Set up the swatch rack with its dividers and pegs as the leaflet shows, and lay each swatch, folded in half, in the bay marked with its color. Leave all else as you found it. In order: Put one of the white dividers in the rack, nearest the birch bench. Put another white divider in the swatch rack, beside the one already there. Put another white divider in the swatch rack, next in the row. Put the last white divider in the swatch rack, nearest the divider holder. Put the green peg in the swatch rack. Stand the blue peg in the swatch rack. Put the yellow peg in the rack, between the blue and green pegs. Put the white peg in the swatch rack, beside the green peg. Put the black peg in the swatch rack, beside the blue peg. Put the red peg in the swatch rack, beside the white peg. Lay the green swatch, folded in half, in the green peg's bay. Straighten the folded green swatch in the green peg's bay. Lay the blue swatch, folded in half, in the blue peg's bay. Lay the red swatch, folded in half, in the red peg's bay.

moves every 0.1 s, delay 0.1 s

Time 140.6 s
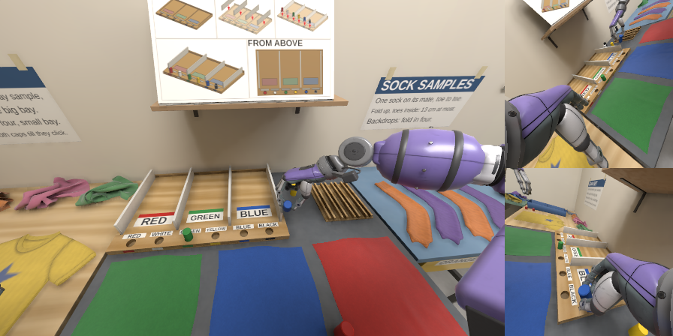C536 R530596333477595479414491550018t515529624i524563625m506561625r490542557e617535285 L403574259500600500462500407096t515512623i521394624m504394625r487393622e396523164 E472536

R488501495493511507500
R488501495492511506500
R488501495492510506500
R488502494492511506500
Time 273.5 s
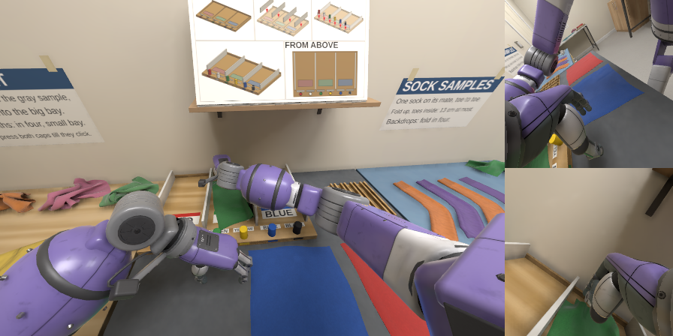C536 R460608385479588542479454586000t521544580i517548625m506543574r490540566e544576310 L479602287501600500401500490066t515494624i523413625m506413626r490460566e406580239 E472536

R495511494500500504500
R496513496e499505497
R497514498
R498511499
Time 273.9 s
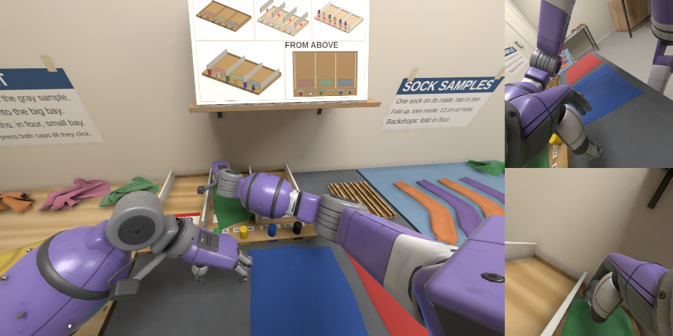C536 R458613382474587541482453587000t521544580i517548625m506543574r490540566e543579308 L479602287500600500401500490066t515494624i523413625m506413626r490460566e406580240 E472536

R499508500
hold
hold
R500500500
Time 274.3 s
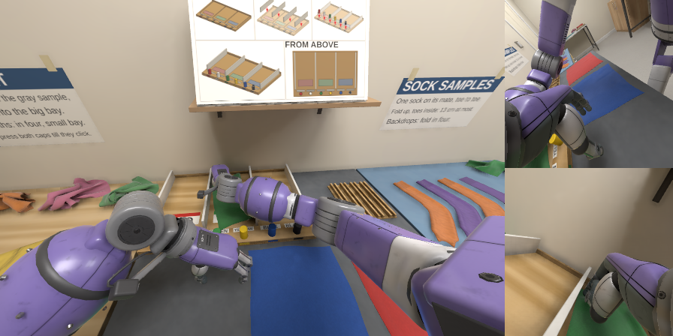C536 R457617382474587542482453587000t521544580i517548625m506543574r490540566e542581307 L479602287500600500401500490066t515494624i523413625m506413626r490460566e406580240 E472536

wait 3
R500501500
hold
R500501500
R500501500
R500502500
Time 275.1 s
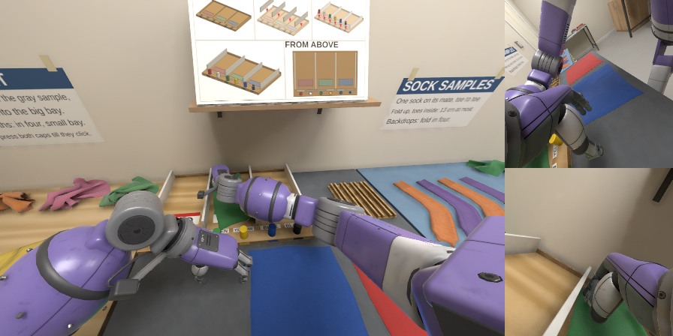C536 R457617382474587542482453587000t521544580i517548625m506543574r490540566e542581307 L479602287501600500401501490066t515494624i523413625m506413626r490460566e406580240 E472536

R502502501
R504501503
R505502504
R505502504i500499500
